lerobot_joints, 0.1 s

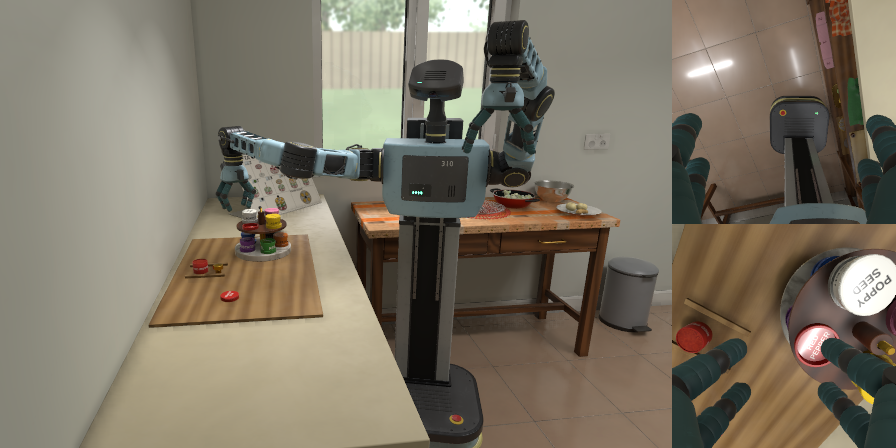R joints 101 26 77 101 79 96 -85, 136 -636 198, -1 0 -100, -73 68 0, 51, tips 19 -33 130, 19 34 131, -19 34 131, -19 -34 131. L joints 145 2 -139 41 -25 111 -64, 499 114 454, 0 0 -100, 0 -100 0, 112, tips 19 66 131, 19 -66 131, -19 -66 131, -19 66 131. Torso joints 642. Base. Camera 1590 -65 605, -94 -16 -30, -16 99 0
{"right_j1.pos": 100.9, "right_j2.pos": 25.5, "right_j3.pos": 76.7, "right_j4.pos": 101.0, "right_j5.pos": 78.6, "right_j6.pos": 96.0, "right_j7.pos": -85.2, "right_grip.pos": 46, "right_thumb_x.pos": 18.9, "right_thumb_y.pos": -33.5, "right_thumb_z.pos": 130.5, "right_index_x.pos": 18.6, "right_index_y.pos": 33.9, "right_index_z.pos": 130.6, "right_middle_x.pos": -18.6, "right_middle_y.pos": 33.9, "right_middle_z.pos": 130.6, "right_ring_x.pos": -18.6, "right_ring_y.pos": -33.8, "right_ring_z.pos": 130.7, "left_j1.pos": 145.3, "left_j2.pos": 1.7, "left_j3.pos": -138.6, "left_j4.pos": 40.7, "left_j5.pos": -25.1, "left_j6.pos": 110.8, "left_j7.pos": -64.1, "left_grip.pos": 100, "left_thumb_x.pos": 18.6, "left_thumb_y.pos": 66.1, "left_thumb_z.pos": 131.0, "left_index_x.pos": 18.6, "left_index_y.pos": -66.1, "left_index_z.pos": 131.0, "left_middle_x.pos": -18.6, "left_middle_y.pos": -66.1, "left_middle_z.pos": 131.0, "left_ring_x.pos": -18.6, "left_ring_y.pos": 66.1, "left_ring_z.pos": 131.0, "t1.pos": 641.6, "forward.pos": 0.0, "left.pos": 0.0, "turn_left.pos": 0.0}

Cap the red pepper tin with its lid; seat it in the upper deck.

{"right_j1.pos": 97.6, "right_j2.pos": 13.7, "right_j3.pos": 78.0, "right_j4.pos": 100.9, "right_j5.pos": 81.1, "right_j6.pos": 98.3, "right_j7.pos": -53.3, "right_grip.pos": 46, "right_thumb_x.pos": 18.9, "right_thumb_y.pos": -33.8, "right_thumb_z.pos": 130.5, "right_index_x.pos": 18.6, "right_index_y.pos": 33.7, "right_index_z.pos": 130.6, "right_middle_x.pos": -18.6, "right_middle_y.pos": 33.8, "right_middle_z.pos": 130.7, "right_ring_x.pos": -18.6, "right_ring_y.pos": -33.6, "right_ring_z.pos": 130.8, "left_j1.pos": 145.5, "left_j2.pos": 1.8, "left_j3.pos": -138.5, "left_j4.pos": 41.0, "left_j5.pos": -25.0, "left_j6.pos": 110.7, "left_j7.pos": -64.0, "left_grip.pos": 100, "left_thumb_x.pos": 18.6, "left_thumb_y.pos": 66.1, "left_thumb_z.pos": 131.0, "left_index_x.pos": 18.6, "left_index_y.pos": -66.1, "left_index_z.pos": 131.0, "left_middle_x.pos": -18.6, "left_middle_y.pos": -66.1, "left_middle_z.pos": 131.0, "left_ring_x.pos": -18.6, "left_ring_y.pos": 66.1, "left_ring_z.pos": 131.0, "t1.pos": 641.7, "forward.pos": -0.1, "left.pos": 0.0, "turn_left.pos": 0.0}
